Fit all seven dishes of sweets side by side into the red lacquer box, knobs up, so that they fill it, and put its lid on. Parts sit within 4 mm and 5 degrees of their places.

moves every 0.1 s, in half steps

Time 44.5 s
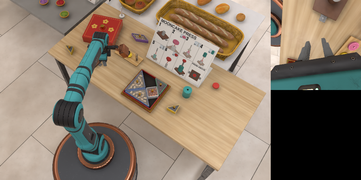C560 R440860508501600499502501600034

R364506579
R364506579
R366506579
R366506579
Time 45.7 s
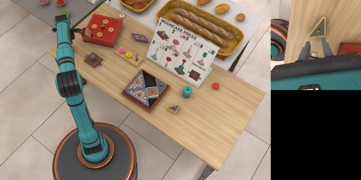C560 R379864545501600499502501600034

R457502525
hold
hold
R498498500
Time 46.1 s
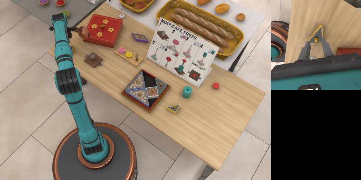C560 R375864547500600500502500600034

hold
hold
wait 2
R504496498
R506496498
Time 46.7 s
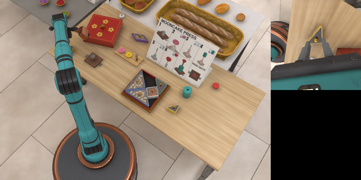C560 R375864547500600500502500600034

hold
hold
hold
R502508498
R502518498
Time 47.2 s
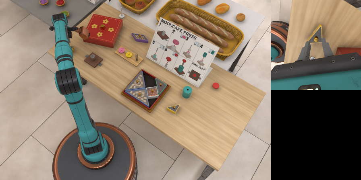C560 R375864547500600500502500600034

R502530498
R500534498
R500530498
R500522498
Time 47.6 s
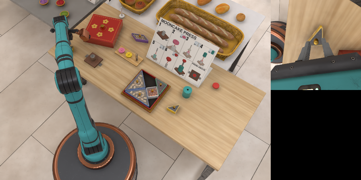C560 R375869547500600500502500600034

R502512498
hold
hold
R502498498500500500466
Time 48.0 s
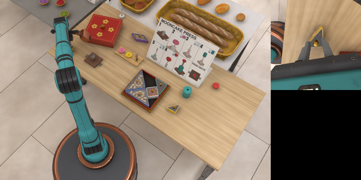C560 R375871547500600500502500600034

hold
hold
hold
R500496498
R500486498
